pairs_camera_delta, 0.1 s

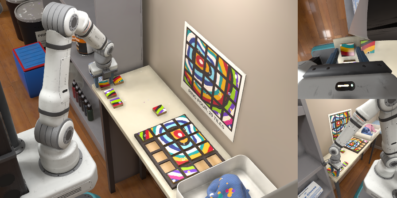R -199 -73 1905, -7 62 78, 90 -29 31, 56. Camera 2057, 0 -74 -68

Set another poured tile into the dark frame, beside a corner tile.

position x=+0 y=+2 z=+2 rotation rx=+0.0 ry=-0.7 rz=+0.0
